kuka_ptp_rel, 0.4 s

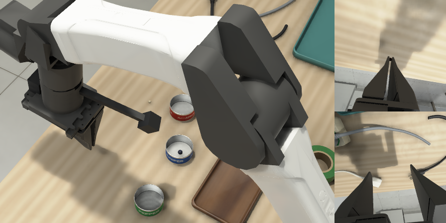R joints 1 22 78 79 89 -3, 394 -294 122, 3 2 -100, -7 100 2, 75. L joints 4 38 69 65 91 5, 485 268 51, 14 0 -99, -2 100 0, 5. Camera 178 572 691, 29 -52 -80, -87 -49 1

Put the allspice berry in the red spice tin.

L: PTP_REL {A1 9.86, A2 -8.35, A3 9.39, A4 -3.56, A5 1.92, A6 8.82}
L: GRIP(3.2)
